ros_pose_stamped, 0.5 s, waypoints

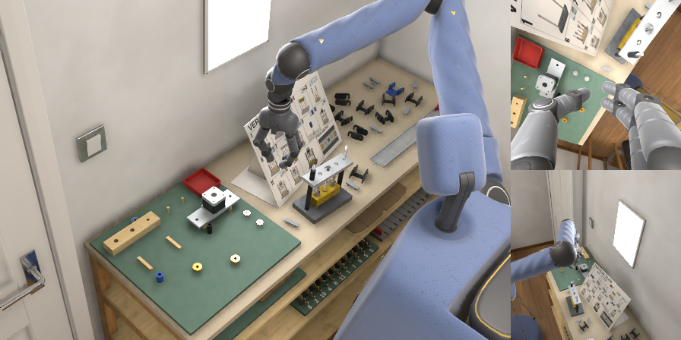R 616 -159 1121, -5 -2 -100, -91 -41 6, 19, tips 0 -22 177, 15 20 178, -15 20 178. Base. Camera -220 916 2334, 47 -56 -68, -73 -69 6
pose: {position: {x: 0.6162, y: -0.1587, z: 1.1207}, orientation: {x: 0.841, y: -0.541, z: -0.016, w: 0.023}}
gripper: {position: 0.0187}
thumb: {thumb_x: 0.0000, thumb_y: -0.0216, thumb_z: 0.1769}
index: {index_x: 0.0152, index_y: 0.0197, index_z: 0.1781}
middle: {middle_x: -0.0152, middle_y: 0.0197, middle_z: 0.1780}
base: {forward: 0.0000, left: 0.0000, turn_left: 0.000}

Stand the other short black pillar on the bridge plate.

pose: {position: {x: 0.6747, y: -0.0337, z: 1.0147}, orientation: {x: 0.962, y: -0.271, z: 0.002, w: 0.021}}
gripper: {position: 0.0186}
thumb: {thumb_x: 0.0000, thumb_y: -0.0217, thumb_z: 0.1769}
index: {index_x: 0.0152, index_y: 0.0198, index_z: 0.1780}
middle: {middle_x: -0.0152, middle_y: 0.0191, middle_z: 0.1779}
